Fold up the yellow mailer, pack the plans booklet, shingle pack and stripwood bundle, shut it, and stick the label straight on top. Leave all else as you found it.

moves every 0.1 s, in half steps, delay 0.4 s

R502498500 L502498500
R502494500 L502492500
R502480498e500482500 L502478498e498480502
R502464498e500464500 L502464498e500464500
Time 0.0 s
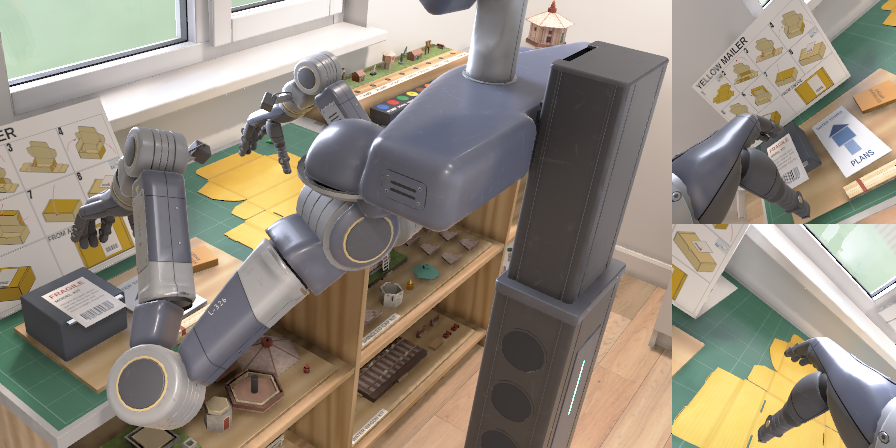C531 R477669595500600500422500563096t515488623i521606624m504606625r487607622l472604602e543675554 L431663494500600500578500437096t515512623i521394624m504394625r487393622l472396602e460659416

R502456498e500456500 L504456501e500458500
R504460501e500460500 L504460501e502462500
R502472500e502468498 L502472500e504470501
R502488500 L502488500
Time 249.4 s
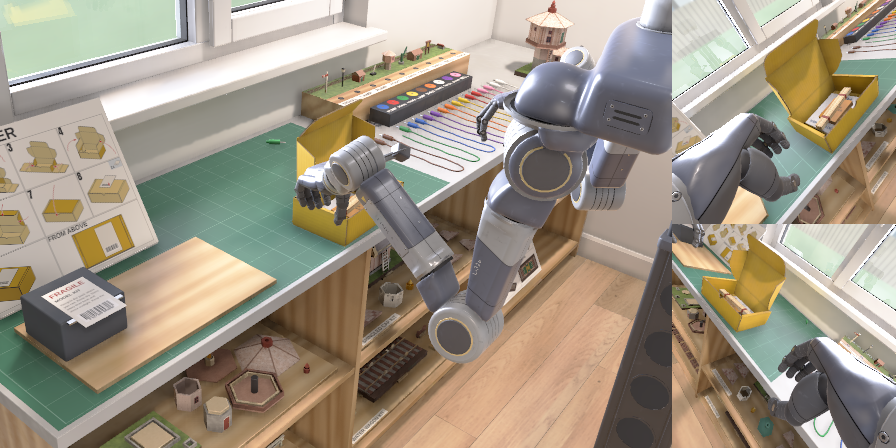C531 R605674647477596487404480518038t515520624i521574625m504573625r488574622l473576609e647673591 L511674556505596526548521415038t515480625i521427625m504427625r487427622l472424609e564679479

hold
hold
R461502484505490507500t500501500m500499500r500497500l500497500 L488498510501502494500t500501500i500499500m500499500r500499500l500499500
R421504469510480512500t500508499i500496500m500497500r500495500l500494500 L475498521501506486500t500502500i500498500r500498500l500498500
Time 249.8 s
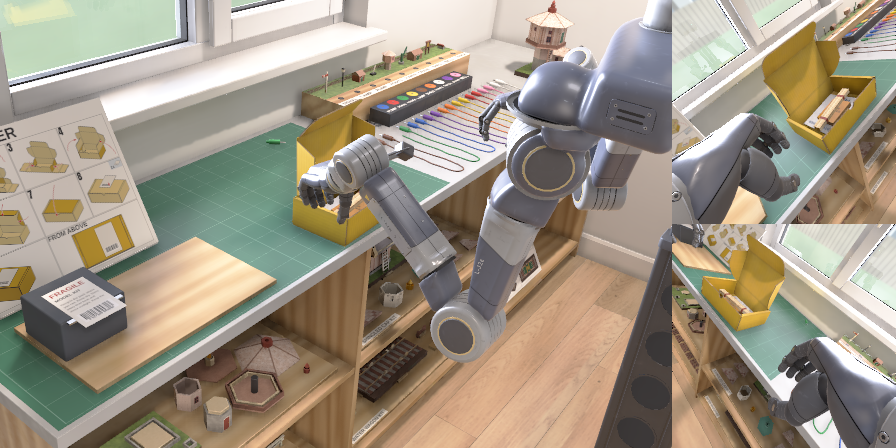C531 R605674648477596486404479518038t515520624i521574625m504573625r488574622l473576609e647673591 L512674556505596526548521415038t515480625i521427625m504427625r487427622l472424609e564679479

R404506461510476512500t500503500i500497500m500496500r500497500l500497500 L468498526501506484500m500499500
R404506461509478514500t500504500i500496500m500495500r500495500l500495500 L468496524503506484500t500502500i500498500m500498500r500498500l500498500
R408506462511478517500t500502501i500496500m500495500r500496500 L470494524503506484500
R410506463511476517500t500503500i500496500m500495500r500494500l500495500 L470494524503506486500t500502500i500498500r500498500
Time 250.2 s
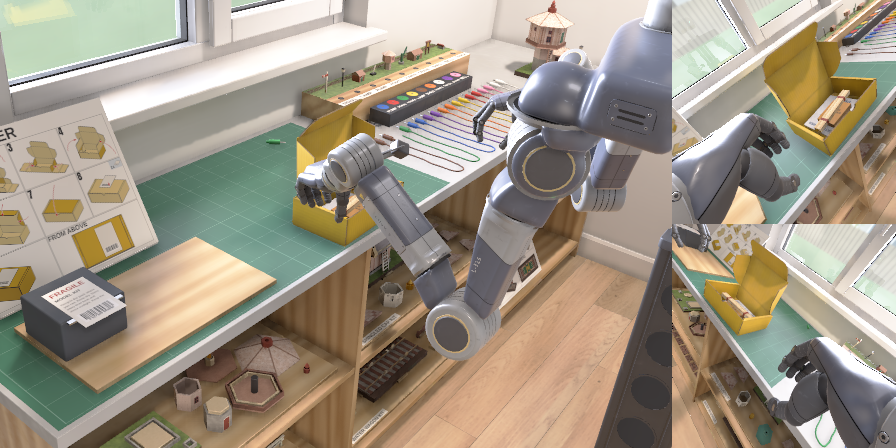C531 R597674645473596488404474510036t515522624i521573625m504572625r488571622l473573609e645674589 L509674559510596526547519414039t515480625i521426625m504426625r487426622l472424610e558677480

R411506465509476514500t500504500i500496500m500495500l500496500 L470496524501506486500t500501500i500499500
R417506468507474514500t500505500i500496500m500496500r500497500l500496500 L470498526501506484500t500502500i500498500m500499500r500498500l500498500
R435508476503472515500i500496500 L470498526503504484500i500499500
R456510485499468514500t500508498i500496499m500497499 L470496524503504484500t500502500i500498500m500498500
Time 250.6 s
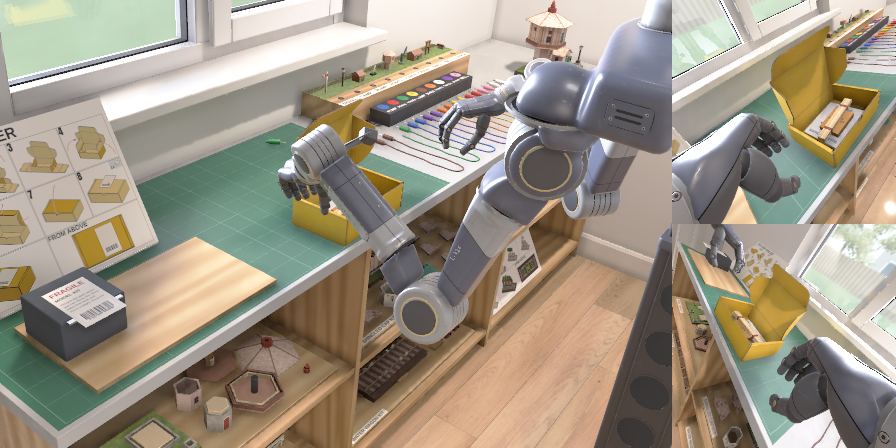C531 R575676637465593489407464491025t515526624i521568625m504566625r488566622l473568609e641675587 L503673565523593527545515412043t515482625i521424625m504424625r487424622l472422610e547673484

R471510490498466512500t501516495i499491498m500495498 L472496525503506486500i500499500r500499500
R477510493496466509500t499500500i500499500m500501500 L472496527501506486500i500499500m500498500r500498500l501498500
R481510494494466509500m500502501 L470498526501506484500t500501500i500499500
R483510494494466509500t499491503 L470498524503506486500t500502500i500498500m500498500
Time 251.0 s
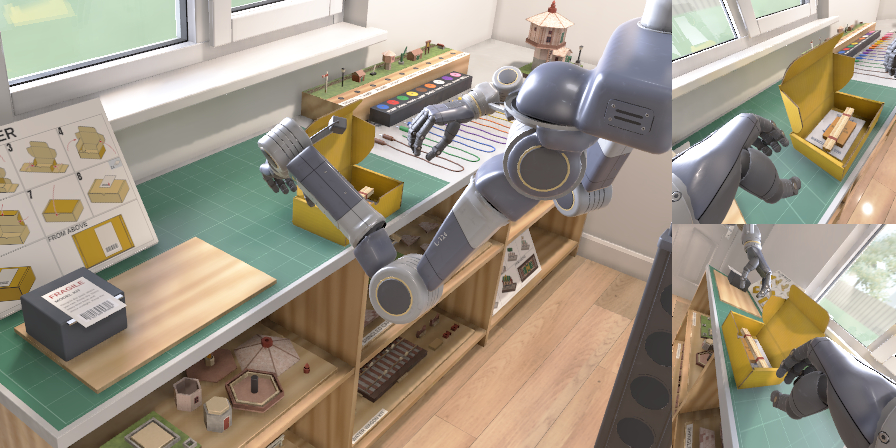C531 R559678631458589481417454467013t515534624i521562625m504561625r488563622l473565609e637673591 L495672571537589527542510410046t515484625i521422625m504423625r487422622l472420610e538667488

R485512495496466509500 L474498525503504486500
R485514495496466509500 L478496528503504486500r500499500l500499500
R482520488494470509500 L484498527502504490500
R479528483494474507500 L492500527501502494500
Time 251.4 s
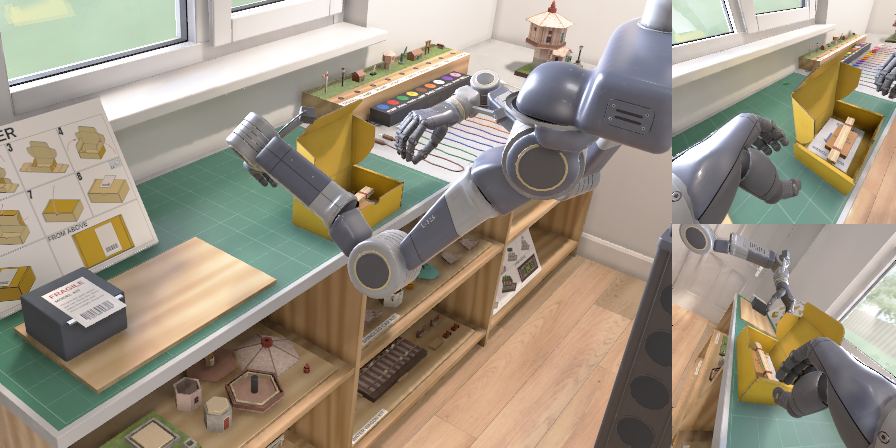C531 R555680629459585468430448451014t515533624i521561625m504562625r488563622l473565609e632668599 L489672577547584526539506408049t515485625i521421625m504421625r487420622l473418610e530660494

R487532485497486504500 L503500527501502496500
R496532491 L511502527
R501528496 L517502528500500498500
R504520501 L517502528
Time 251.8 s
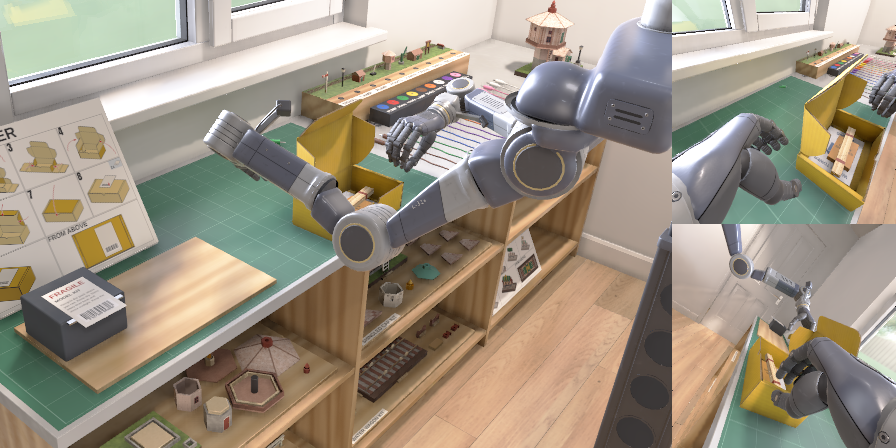C531 R551685627462581455447441439015t515532625i521562625m504562626r488563622l473565609e625661607 L486672583555580525537504407051t515486625i521420625m504420625r487420622l473417610e525653500

R504516501 L511502517
Rm500496499 L503502505
Ri500498500
Rm500494499
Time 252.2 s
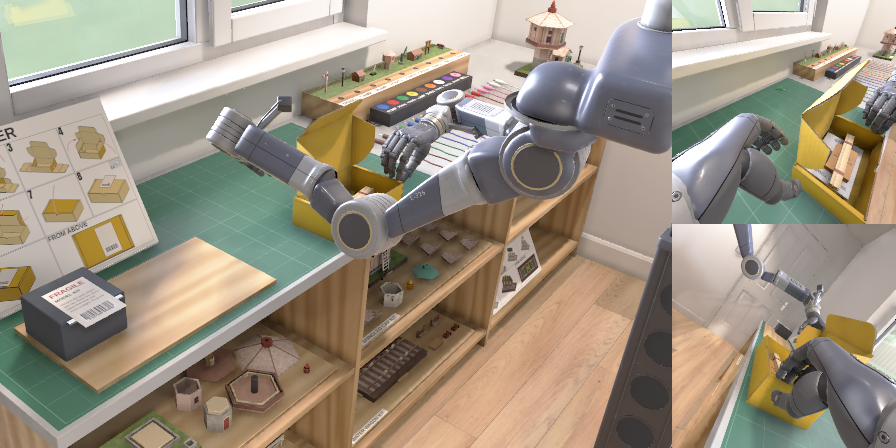C531 R550690626461580454449440438017t515531625i521563625m504565626r488563622l473565609e624660607 L489672590557578525536504407051t515486625i521420625m504420625r487420622l473417610e525651504

Ri500497500m500493499 L504500503t500499500r500502500l500502500
Rm500492499 L517500516t501494499i500503500m501501500
R501512496503500496500m500491498 L529498527500498500500t500496500m500503500r500503500
R501514496i500497499m500491498 L529498527500490498500t501496500i500502500m500501500r500503500l500503500
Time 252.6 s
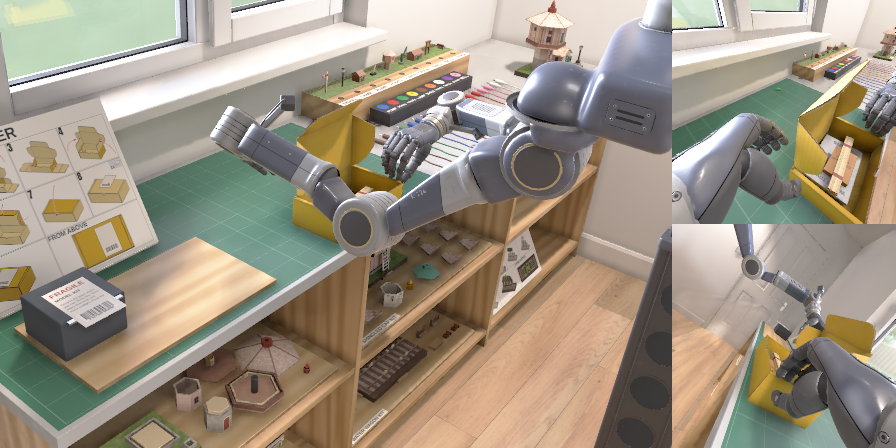C531 R550690626461580454449440438019t515531625i521564626m504566626r488563622l473565609e624660607 L489673590557578525536504407051t515486625i521420625m504420625r487420622l473417610e525651504

Rm501490497 L525500519503482496500t501491499i500505500m500503500r500504500l500504500
L520502512503474495500t500501500i500501500m501500500
Ri500497499m501490497 L515502507504468493500t500495499i500503500m500502500r500504500l500505500
Ri499497499m500490497 L513500507506466491500t500490498i500505499m500504499r500505500l500505500
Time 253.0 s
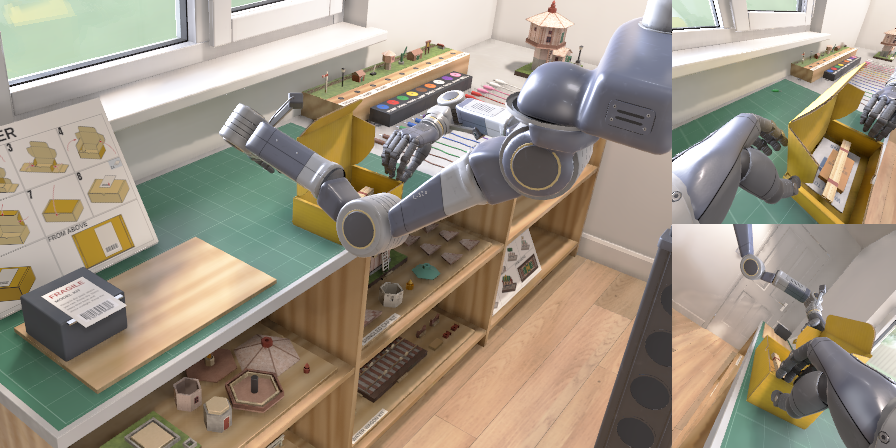C531 R550690626461580454450440438018t515531625i521563626m504566626r488563622l473565609e624660607 L494672595556578527539504408044t515482624i521423625m504422625r487422622l473420610e528653505

Rm500489497 L512500509506466491500t501494500i500503500m500503500e533534480
L510502510506466491500t501496500i500502500m500502500e530528482
L508502512508470493500t501498500i500502500m500502500r500502500l500502500
Ri500498500m501489497 L509502516505480497500t501497500i500503500m500503500r500503500l500503500
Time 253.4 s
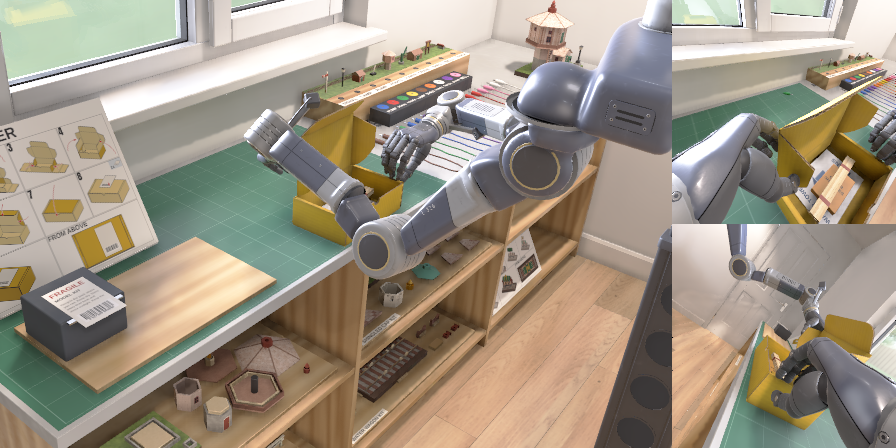C531 R550690626461580454450440438017t515531625i521562625m504564626r488563622l473565609e623660607 L497673598552574542559504420037t514477623i521426625m504424625r487427622l473426610e536662501

Ri500499500 L506502520500490498500
L502502519500494500500t501497500i500502500m500502500r500502500l500503500
L499502516500494500500t501497500i500502500m500502500r500502500
Rm500489497 L499502514500494500500t501497500i500502500m500502500r500502500l500502500
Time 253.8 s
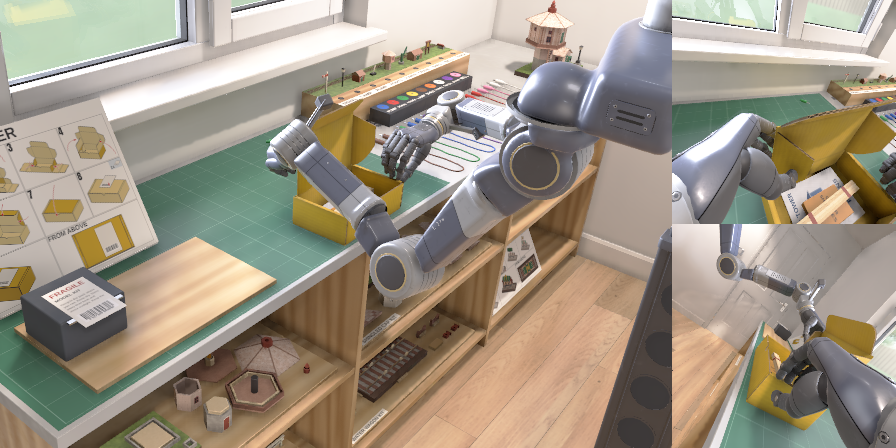C531 R550690626461580455450440438016t515531625i521561625m504563625r488563622l473565609e623659607 L499673601545570556576504435029t515473623i521430625m504427625r487431622l473429610e542667499

L498500512500496500500t501497500i500502500m500502500r500502500l500502500
Ri501500500 L498500508500498500500t501497500i500502500m500502500r500502500l500503500
Lt501497499i500502500m500502500r500502500
Lt501497499i500502500m500502500r500502500l500502500
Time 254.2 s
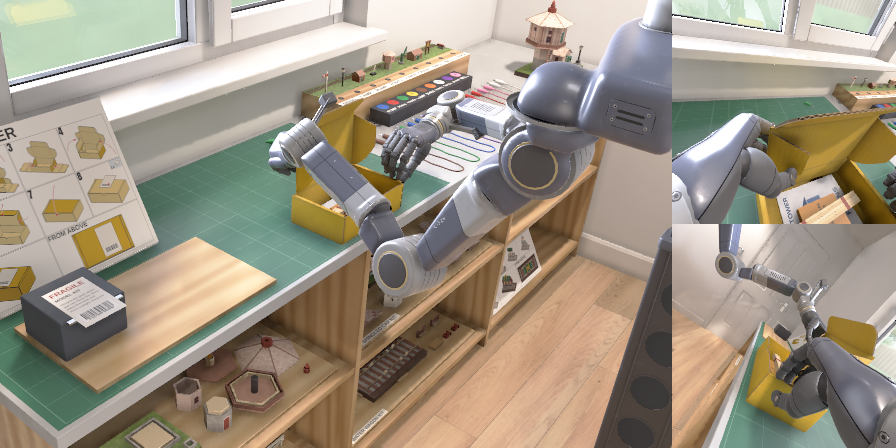C531 R550690626461580455450440438016t515531625i521561625m504563625r488563622l473565609e623659607 L498673605543569558578504438024t515470623i521432625m504430625r487434622l472431610e542667500

Rm500489496 Li500502500m500502500r500502500l500502500
Ri499501500 Lt501496500i500502500m500502500
Lt501495499i500503499m500502500
Rm501489497 Lt501494499i500504499r500502500
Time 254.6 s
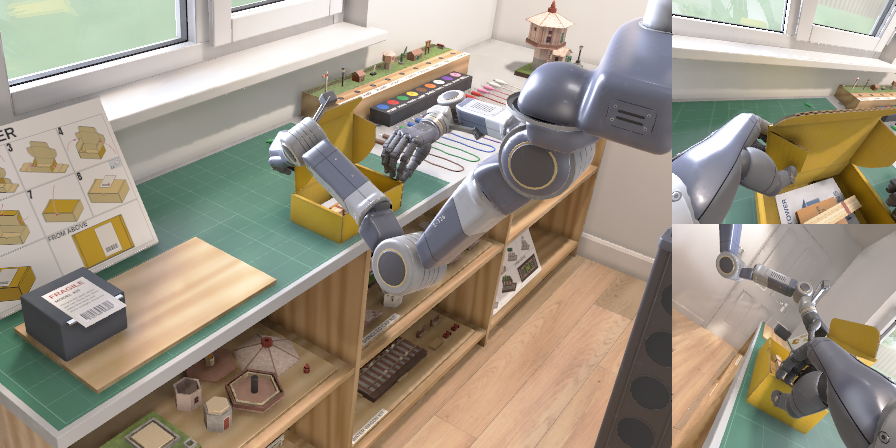C531 R550690626461580455450440438016t515531625i522561625m504563625r488563622l473565609e624659607 L498673606542569558579504439019t515468623i521434625m504433625r487436622l472434610e542666501

Lt501494499i500504499m500502500
L500500500t501492498i500505499m500503499r500503500l500502500
Lt501491497i500506498r501503499
Rm500488497 Lt500491497i500506498m500503499r501503499l500502500
Lr501503499
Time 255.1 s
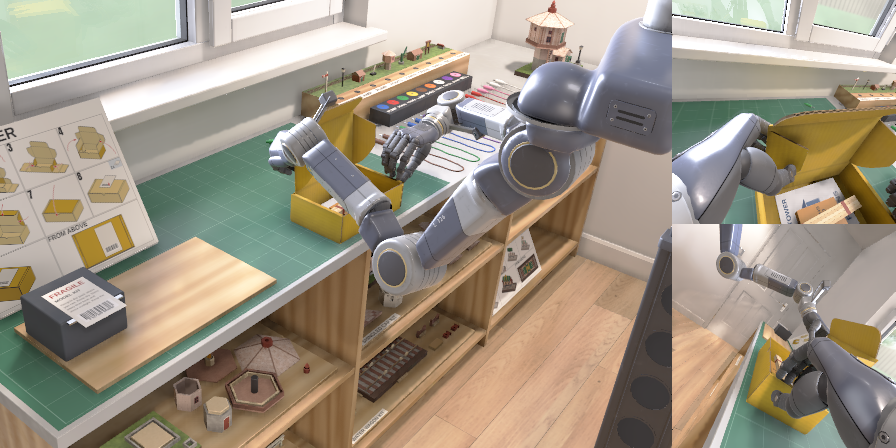C531 R550690626461580455450440438016t515531625i521562625m504563625r488563622l473565609e624659607 L498673606542569559579504439016t515466623i521436625m504435625r487437622l472436610e542666501

Lt500495498
Rm501488496 L498498500t500496499l500501500
Lr500502499
Li500504500
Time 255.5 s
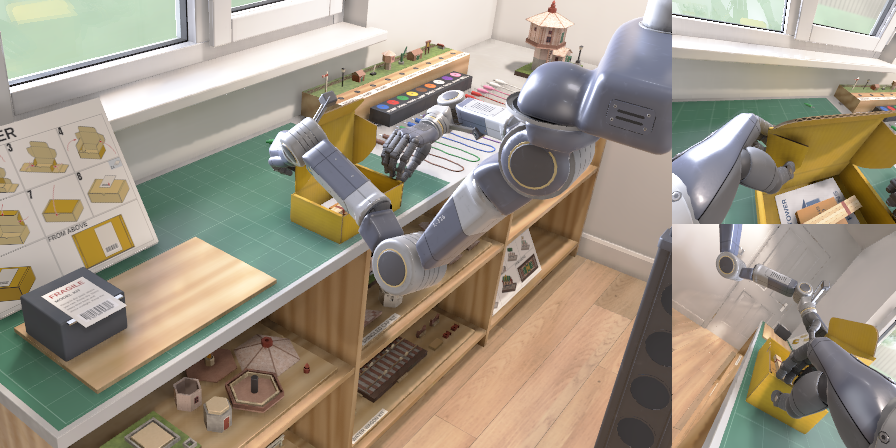C531 R550690626461580455450440438016t515531625i521562625m504563626r488563622l473565609e624660607 L498673606542569558579504439008t516461622i521439624m504438624r488439621l472438610e542666501

Lt500495499
Lm500501501l500501500
Rm500488496 Lt501488495i499507497m500503499r500502499
L500498498502504502500t501485494i499509497m500504499r500503499
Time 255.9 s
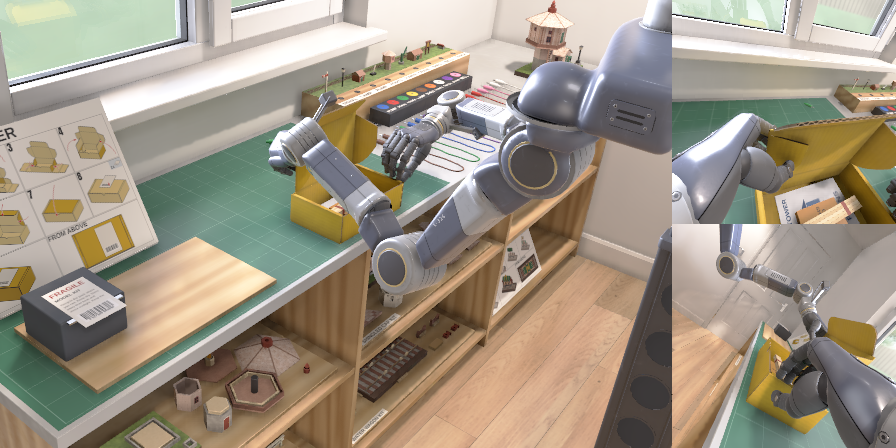C531 R550690626461580455450440438016t515531625i521562625m504563625r488563622l473565609e624659607 L498673606542569558579504439006t516461622i521440624m504439624r488441621l472439610e542666501

L500498498502508502500t501493497i500504498m500501499r500501500
L498498498502510502500t500501500i501500500m500499500r500499500l500499500
Rm501488496 L500498498502510502500t500503500i501498500m500497500r500498500l500498500
L500498498502508500500t500504500i500497500m500496500r500496500l500496500
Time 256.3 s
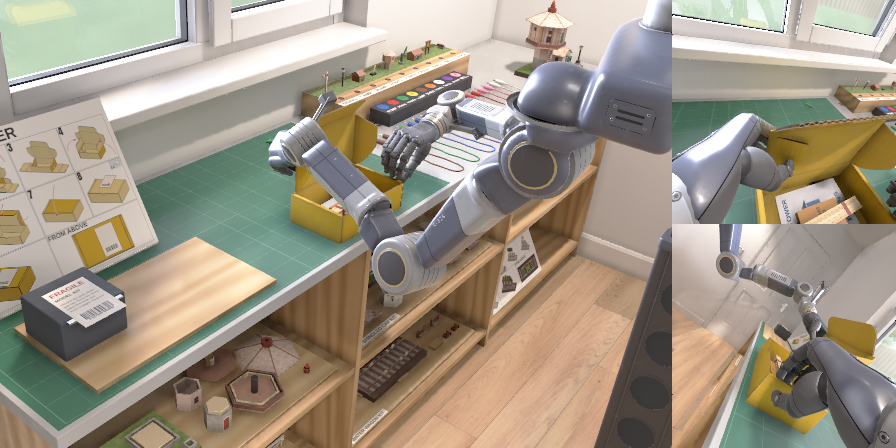C531 R550690626461580454450440438016t515531625i521562625m504563625r488563622l473565609e624660607 L498673606542569558579504438003t516459622i521441624m504440624r488441621l472440610e542666501

Rm501488496 L499498496500510502500t500501500i500499500m500498500r500498500l500498500
L496498491497518504500t500501500i500499500m500497500r500498500l500498500
L493496486497522505500t500511501i500492500m500491501r500490500l500488500
L491496484497522505500t500517501i499488500m500490501r500488501l499487500
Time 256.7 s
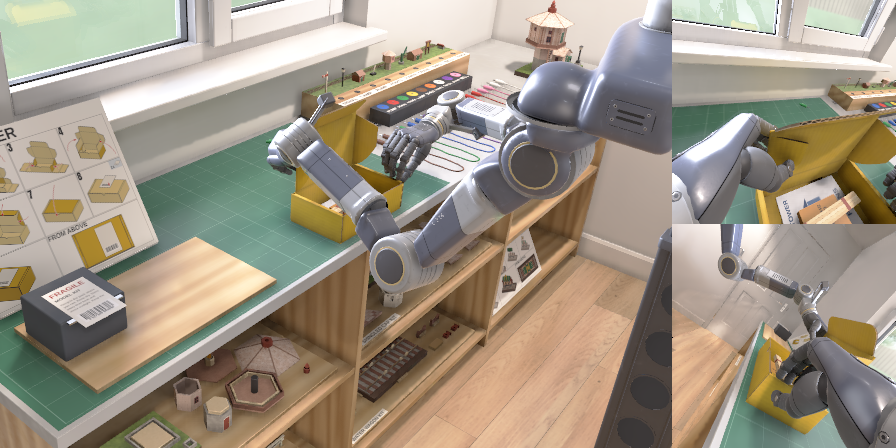C531 R550690626461580455450440438016t515531625i521562625m504562625r488563622l473565609e623660607 L498673605545569556574506433009t516462622i522438625m504439624r488440621l472438610e540665501

R504506499501502494500 L489498485495526505500t500516501i499490500m500493501r500491501l501490500
R506486501502506492500 L482500486494530507500t500515501i499493501m500494501r500492500l501493499
R508472510504514491500t500498500i500502500m500491496r500502500l499502500 L476500487496532509500t500507500i500496500m500494500r500493500l501494499
R513466517506524491500m500507502 L477496483496534509500t500503500i500497500m500494500
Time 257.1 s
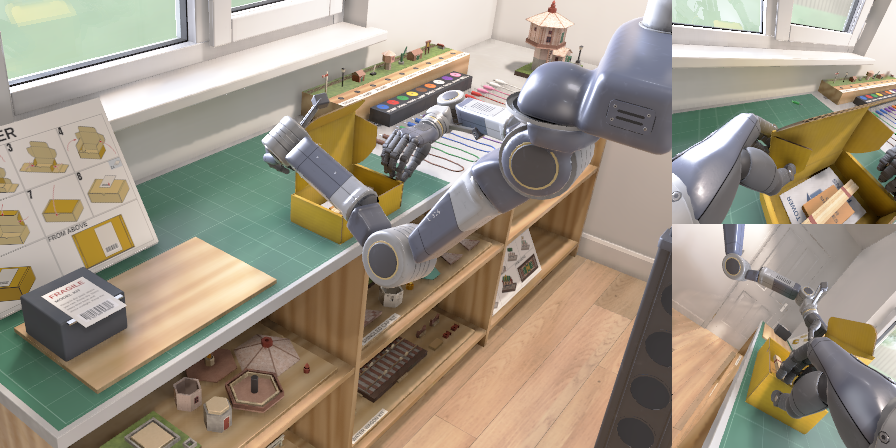C531 R550690626461580455450440438016t515531625i521562625m504563625r488563622l473565609e623660607 L497672603550572549564507424023t516470623i522432625m504432624r488433621l472431610e536662502

R516472520506532489500t500497500i500503500m499513504r500503500l500503500e532522482 L474494470496530507500t500501500i500497500m500495500r500496500l500496500
R516476520506534489500m500512503l500502500 L463496451497520505500
R514476521508532489500t500497500i500503500m500509502r500503500l500503500 L465500442503514507500t500499500i500501500m500500501r499500500l500500501
R512478521506532489500 L479504443510514510500i500501500m500501500r500501500l500501500
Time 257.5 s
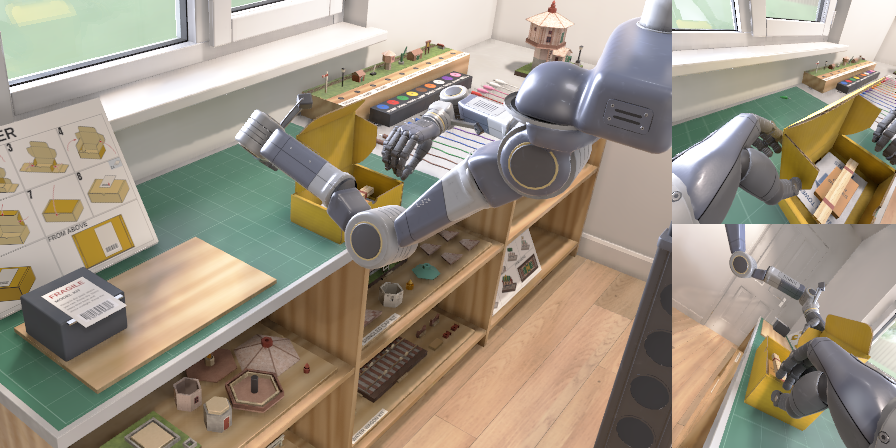C531 R551686628462583459442444441012t515530625i521563625m504552621r488564622l473565609e627663605 L493673600556576533544507410048t515486624i521422625m504423625r488422621l473420609e527652506

R510478522505532487500t500497500i500503500m500504500r500503500l500504500 L498508451516514513500t500496500m500501500r500503500l500504500
R508480522505532487500 L514508464519516518500t500487498i500506499m500503499l500503500
R501480523501530486500t501496500i500504500m500504500r500504500l500504500 L522508474523518519500t500498500i500501500m500501500r500504500l500504500
R493482525497530485500 L525510479523520519500t501487498i500508499m500505499
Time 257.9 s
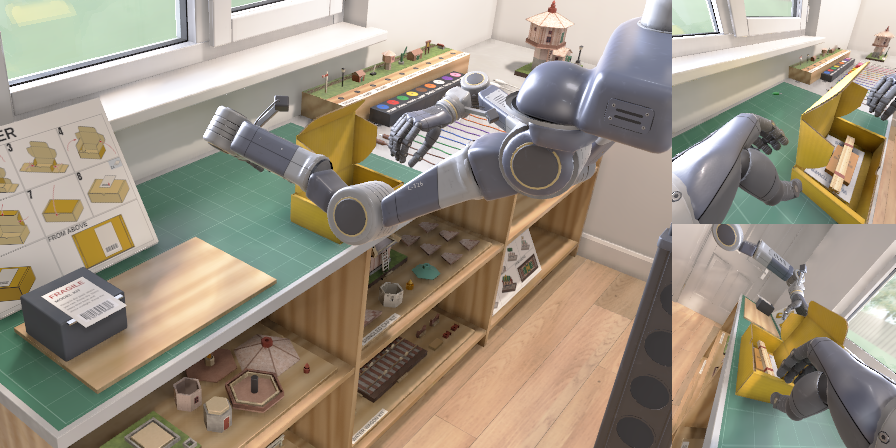C531 R554681634460588474424453455023t515527625i521566625m504566625r488567622l472569609e633667600 L486673589556579525529510405050t515486624i521421625m504420625r487420621l473418609e523648503

R483486525493528482500t500496500i500504500m500504500r500504500l500504500 L525510479521520519500t500501501i500502500m500503500r500503500
R477488522490526481500t500497500 L525510479521520519500i500503500m500504500r500503500l500502500
R471490521485526483500t500496500i500504500m500504500r500504500l500504500 L525510479523520519500t499502502i500502501m500504501r500504500l500504500
R469492522483524482500 L525510479523518519500t499500501m500504501
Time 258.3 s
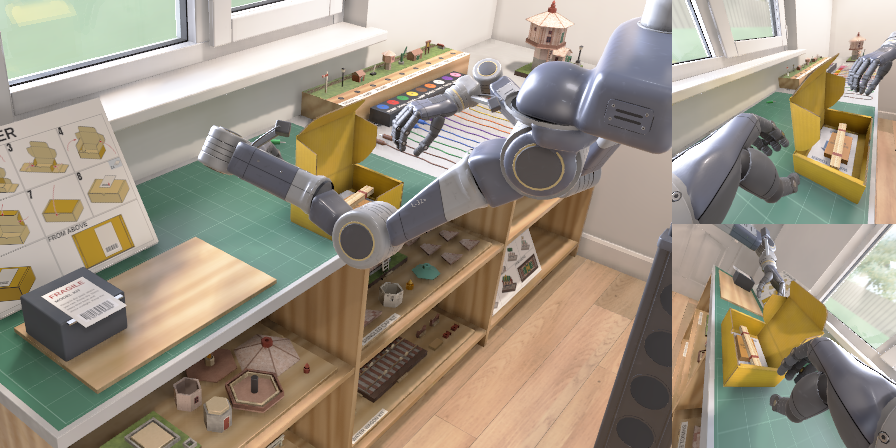C531 R555677640465593484411462474030t515524625i521570625m504570625r488571622l473573609e634668599 L488675582548582531514527405040t515479623i521424625m504422625r487424621l473422609e527656498

R467492522483522482500t500495500i500504500m500504500r500504500l500504500 L523508476521518519500t500497500i500504500m500504500r500504500l500505500
R467490522483524482500 L523508476521520519500t500492498i500504499r500503500l500503500
R465490519481524482500t500495500i500504500m500504500r500504500l500504500 L526512481523520517500t501482496i500509498m500505499r500504500l500504500
R463492519481524482500t500497500 L528514485523520515500t500497500i500501500m500501500r500503500
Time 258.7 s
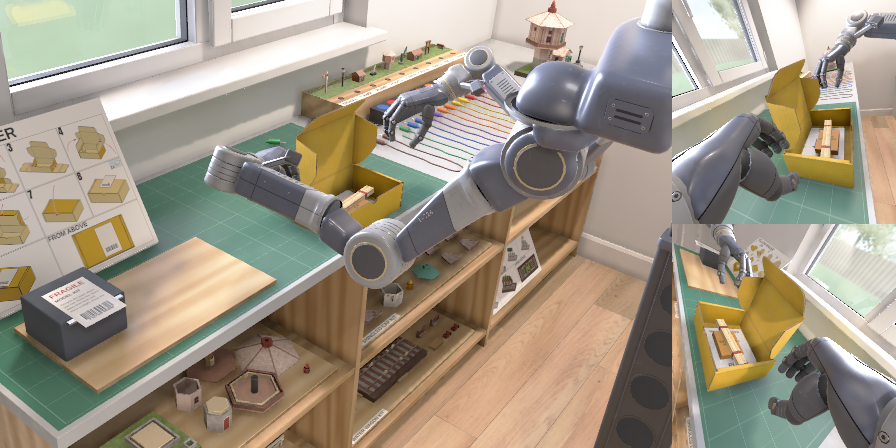C531 R548675646477595480403476499040t515520625i521575625m504575625r488575622l473577609e629664605 L494678577540583539492545411034t515477625i521429626m504428625r487428621l472426609e532661494

R461494510485522483500t500497500i500503500m500503500r500503500l500503500 L529518496524520513500t501491498i500505499m500504499r500504500l500504500
R454494496487520483500 L532526511527518508500t499505502i500499501m500502500
R450494477490514488500t500499500l500501500 L535530526528516502500t500502501i500502500m500504500r500504500l500504500
R452496455495504495500l500499500 L535534536525516497500i500502501m500503501
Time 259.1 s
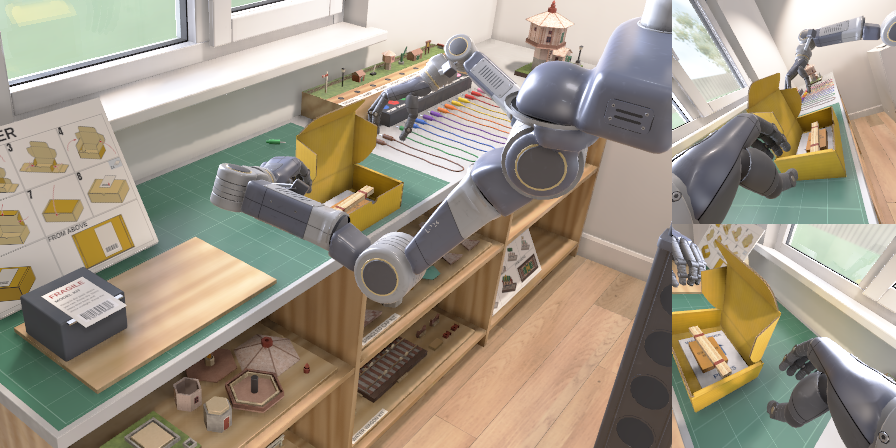C531 R542673650485595471402490517048t515515625i521578625m504578625r487579622l473581609e622656611 L498680574535581546475556421017t515466623i521435624m504432625r487432621l472430609e535665492

R466498456l500499500 L528526530519512496500t500499500i501500500m500499500
R486498477500500500500 L514510513t501488497i500505499m500502499
R499498494 Lt500498500i500501500m500501500
L502498498500500500500t501491497i500506499m500504499
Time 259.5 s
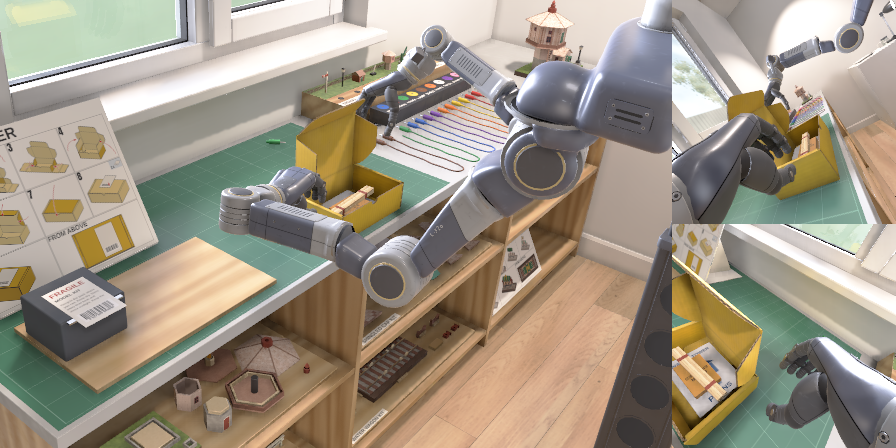C531 R530672646492593463404503529052t515513625i521580625m504580625r487581622l473583609e614651611 L506687579540571558462570440017t515468624i521436625m504436625r487437621l472435609e537665496

Lt499507502i500499501m500501501
hold
R499498494502498500500t500503500i500499500m500499500r500498500l500499500 L503504496
R495498485t501509499i500496500m500497500 L503514496
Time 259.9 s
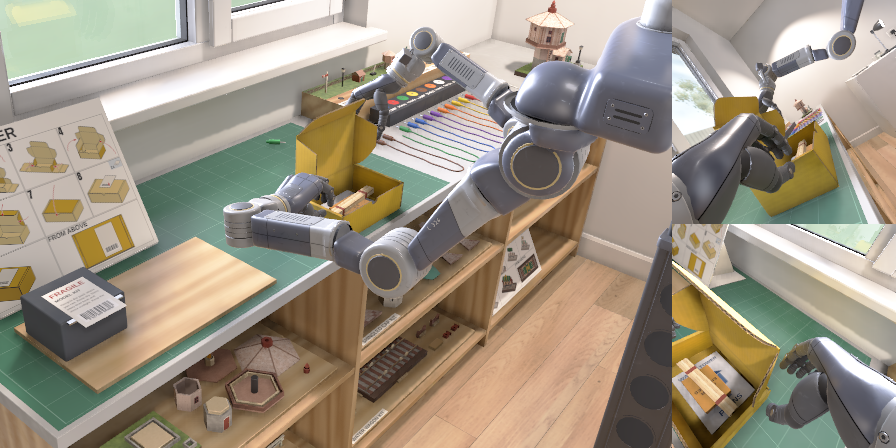C531 R528672643492593463404503529052t515513625i521580625m504580625r487581622l473582609e613652610 L508688581542568560461573444009t516462623i521439625m504437625r488437621l472435609e537664497

R492500478502496500500t500504500i500498500m500499500r500497500l500498500 L501522494
R490500478502494500500t501513498i500493499m500496499 L499520494
R497500477505492507500t500501500i500499500m500499500r500496500l500496500 L501516496
R508502473508490518500t501509499i500495500m500496500e528534483 L502514498m500504499
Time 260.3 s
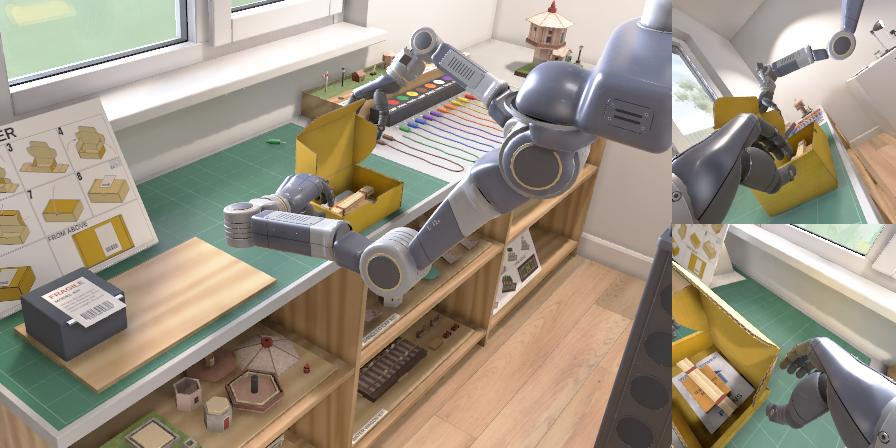C531 R528672642492593464404503528050t515514625i521580625m504580625r487580622l473582609e613652610 L508689581542568560461573444015t515468624i521438625m504438625r488437621l472435609e537664497

R517508475508492528500t500495501i500500501 Li500504499m500506499
R521510478506494532500t500494501m500498500 Lm500507498
R523512480506494532500t500492501 Li500506499m500508498
R522514482505494534500t500497500 Li500506499m500509498
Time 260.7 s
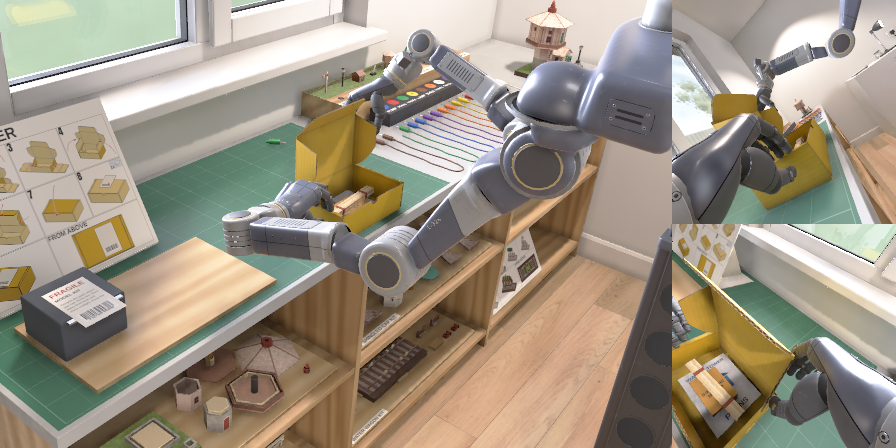C531 R526672637490594466403498523038t515523624i521575625m504577625r488577622l473579609e616656607 L507691580542567561462574445019t515468625i521435626m504433626r488437621l472435609e536663498

R522516484505492534500i501500500r500501500 Li500507498m500510497
R521520486504492531500i501499499 Lm500511497
R521522486502492531500t500499500i501500499m500502500r500502500l500502500 Li499506498
R519524486501492533500t500499500 Li499506498m500511497
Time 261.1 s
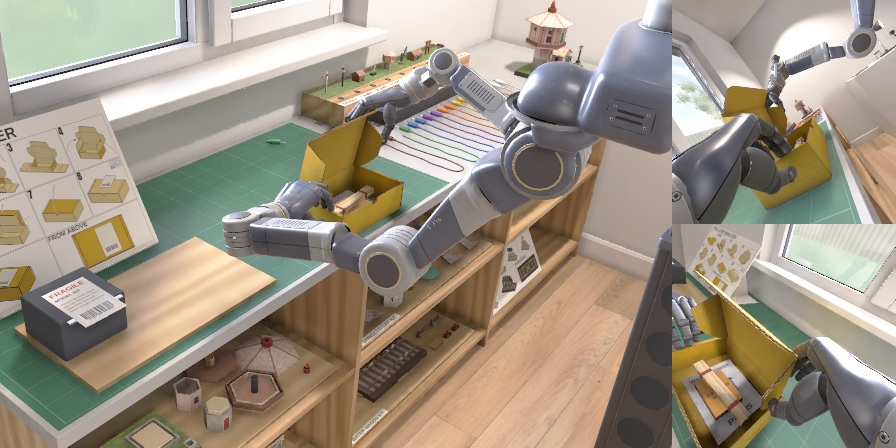C531 R530674633469590471405473518042t515518625i520576626m504575625r488575622l473577609e625667598 L508691580542567561462574445019t515468625i521435626m504433626r488437621l472435609e536663498

R515522489503494525500l500501500 Lm500511496
R506514493502496511500i500496500 Lm500511496
L502516498496500501500m500512496
R498504498i500494500 Li500505499m500512496
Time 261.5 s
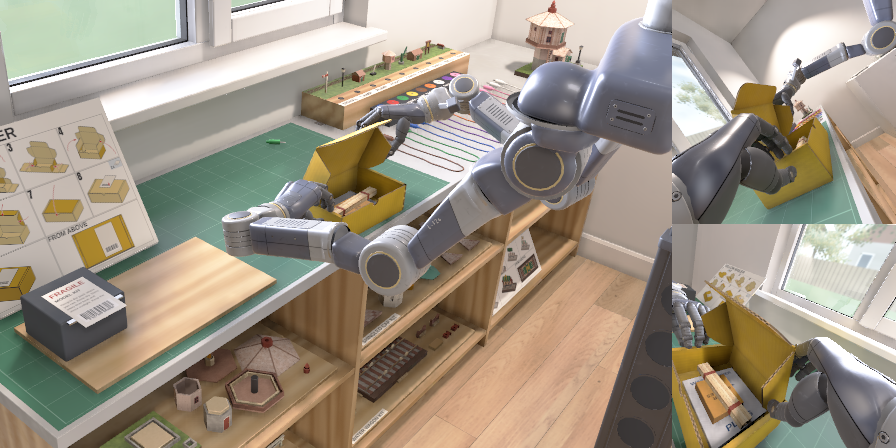C531 R534678630448580471415449512044t515518624i521579625m504576625r487577622l473578609e631673588 L508691580542567561461574445017t515468625i521438625m504435626r488437621l472435609e536663498

Ri500493500
Rt501504500i500497500m500499500r500496500l500496500 Lm500513496
Rt501509499i500496500m500498500 L502520500m501513495
Rt501511498i500495499m500497499 L502522500
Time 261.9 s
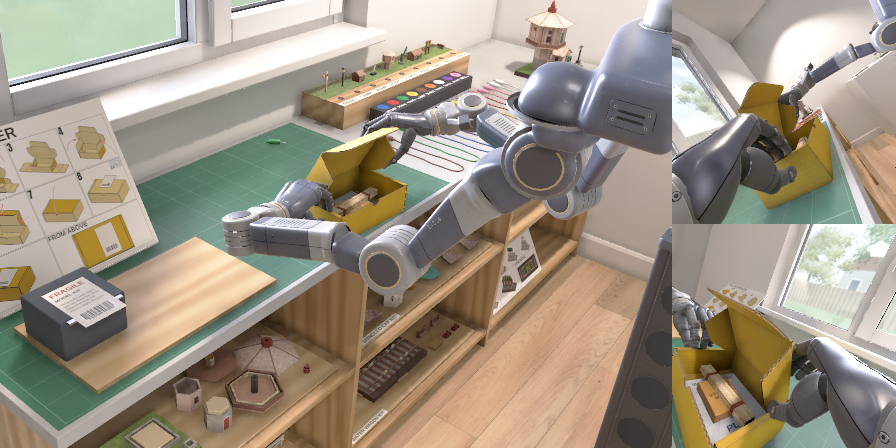C531 R535679630442576471419442510046t515517624i521580625m504577625r487577622l473579609e632674587 L508691580542567562461574446016t515469625i521438625m504436626r488437621l472435609e536663498

Rt501507499i500495500 L504526501m501514495
R504498493499502496500t500503500m500498500r500498500l500498500 L504526501i500505499
R514486482498508489500t500499501i500496500m500500501 L504526501
R517480477498512481500t500498501r500499500l500499500 Lm500515494
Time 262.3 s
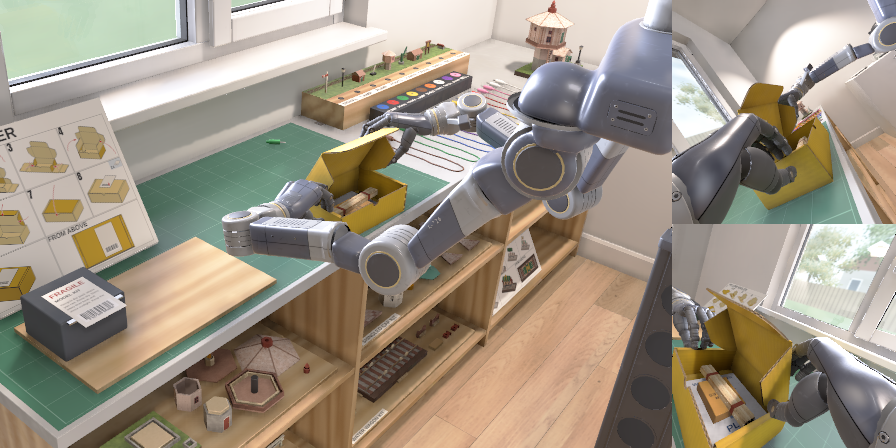C531 R535679630442576471419442510041t515522624i521580625m504575625r488574622l473575609e632674587 L508691580542567562461575446016t515469625i521438625m504436626r488437621l472435609e535663498

R512482480497512473500t500495500i500499500m500503500r500503500l500503500 Li500505499
R507488485497510467500t500489500i500503500m500507500r500509500l500509500 Lm500516494
R507488487495510466500t500489500i500504500m500508500r500510500l500510500 Lm501517493
R507490487495510466500t500491500i501504500r500508500l500508500 Li500504499
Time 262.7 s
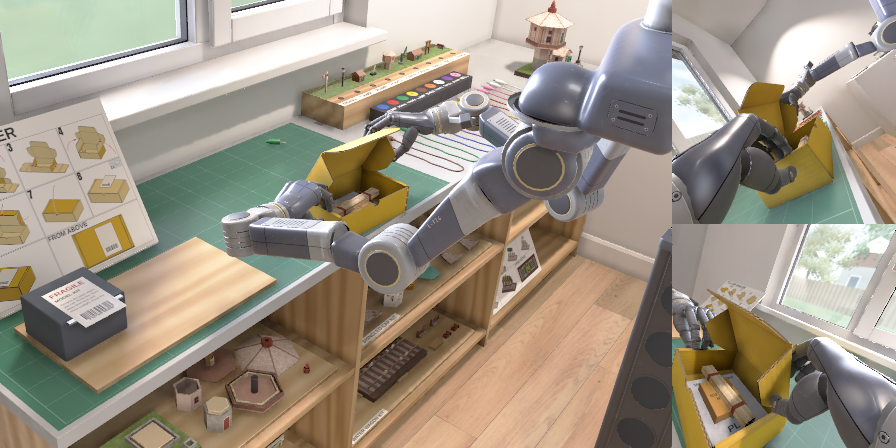C531 R538677628444578473417446514036t515524624i521578625m504574625r488572622l473574609e634676584 L507691581542566562461575447016t515469625i521438625m504435626r488437621l472435609e535663498

R508490489495510466500t500493500i501505500m500506500r500507500
R506490491497510467500t501493500i501506500m500506500r500506500l500506500 Lm502518493
R504488491497508467500i501505500m500505500r500505500l500503500 Lm501518492
R502488490499506465500t500494500i501505500m500505500r500505500l500503500 Li500503500m501518492
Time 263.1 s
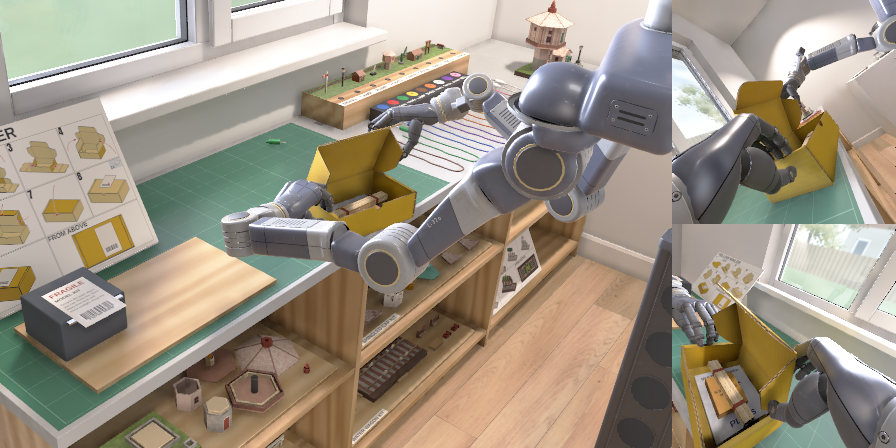C531 R541675625464590474408470524054t514513624i520583625m504581625r487581622l473584609e632674587 L507691581542566562461575447016t515469625i521439625m503436626r488437621l472435609e535663498

R499488494499504465500i502503500l500503499 Lm501519492
R497488495499502465500t500496500i502503500m500504500r500504500l500505498
R497488495499500465500m500503500 Li500502500m501519491
R495488495501498465500t500496500i501502500m500504500r500504500l499504498 Lm500520491
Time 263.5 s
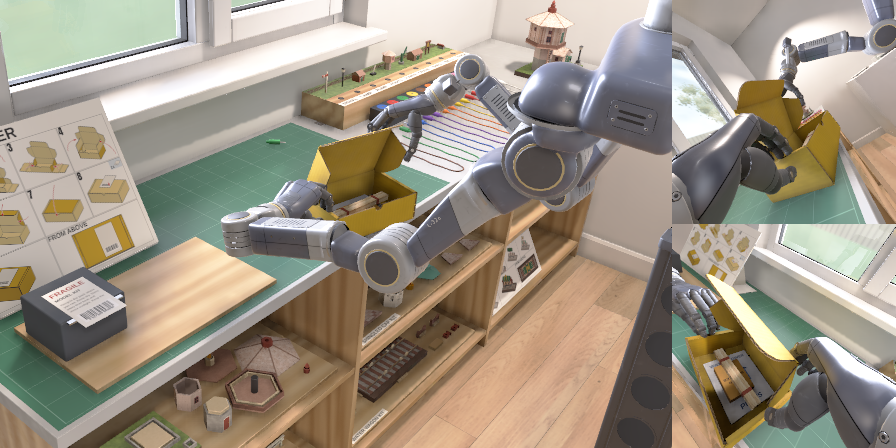C531 R543673623484595474405492531067t515507624i520590625m504587625r487587622l473589609e626670594 L507691581542566562461575447016t515469625i521439625m504436626r488437621l472435609e535663498

R495490495501498465500t500497500l500502499
R493490494499498465500t500496500i501502500m500504500r500504500l500503499 Lm501520491
R493490496499498465500i501500501 Li499501500m502520490
R495494497499498473500 Lm502521490
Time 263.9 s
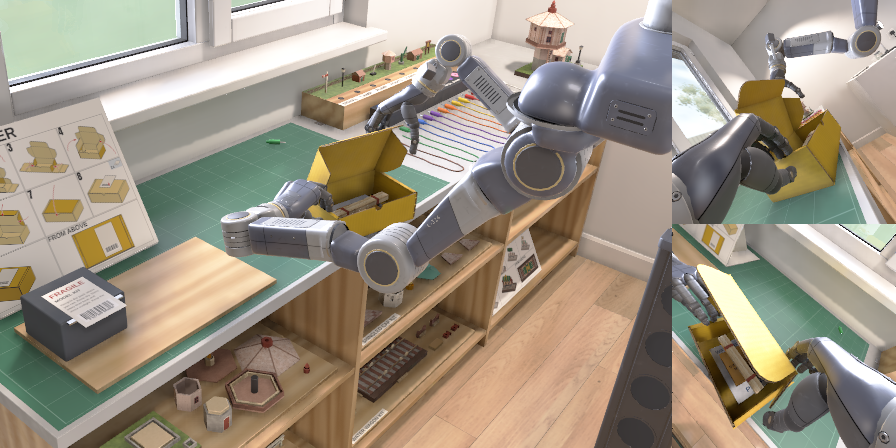C531 R544670622512596474408520532077t515502624i521596625m504592625r487592622l473594607e618661602 L507691581542566562461575447016t515469625i522439625m504436626r488437621l472435609e535663498

R499498496
Ri500497501 Lm499521490
Ri500496501 Li500501499
Lm500521490
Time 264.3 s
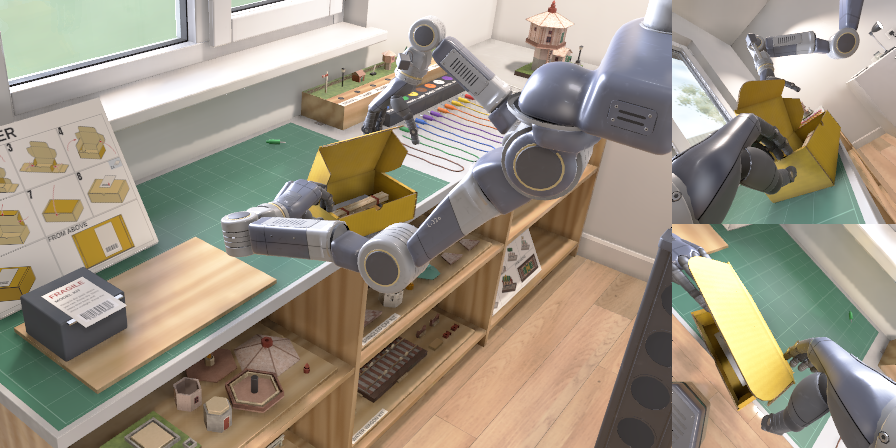C531 R543667622533591474414540532084t515498624i521599625m504596625r487596622l473597606e609652607 L507691581542566562461575447016t515469625i521439625m505436626r488437621l472435609e535663498

Ri501495501
R498504502500500498500
R502504511500500500500t500501500i500496500m500499500
R504504527497500504500 Li500501500
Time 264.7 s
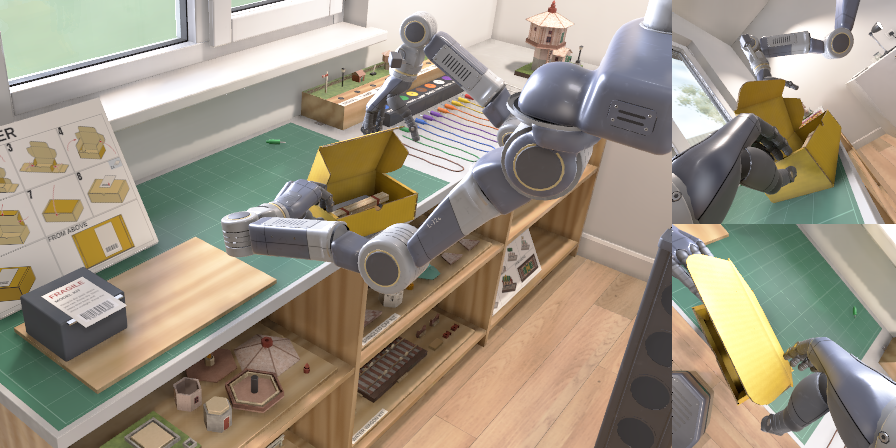C531 R544667621535590475415542532084t515498624i521598625m504596625r487596622l473597606e608651607 L508691581542566562461575447015t515469625i521439625m501438624r487438621l472435609e535663498

R507506536495500513500t500504501i499499500r500495499l500496502
R506506530491502525500t500508501i499498501m500498500 Lm502521492
R508506520489502532500t500509501i500497501m500497500r500495500
R507506516489502534500t500508500r500498500 Li500501500
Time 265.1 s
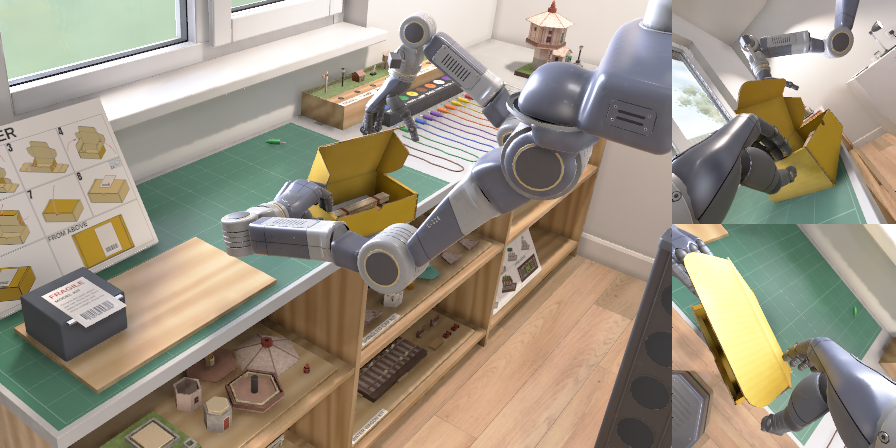C531 R543667623535590474415542532082t515498624i522596626m504595625r487596622l473597606e609651608 L507691581541566563461575447015t515469625i521438625m503438624r487438621l472435609e535663498

R507506514489504534500t500506500i500497500m500498500l500499501
R508506512489504534500t500499499i500499499m500495500r500498500l500497501
R508506512489502534500t500500499i500493499m500495500r500495500l500495501 Li498499500
R508508512489502534500i500499499m500495500
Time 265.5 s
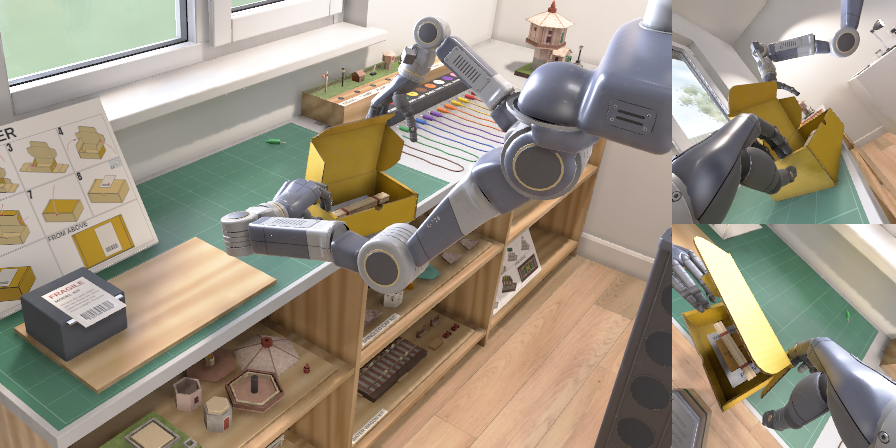C531 R544669629517593467408527530072t515506625i521593626m504593625r487591621l473593608e616657606 L506691582541566563461575446015t515469625i522439625m510437625r487438621l472435609e535663498

R507510514489502534500t500503500i500496500m500495500r500495500l499498500
R507508514489502534500i500495500m500495500r500497500l499500499 Li498499501
R507508514487502532500t500505500i500495500m500495500r500495500l499502499 Li498498501
R506510511487502532500i500495500m500495500l499503498 Lm495521491
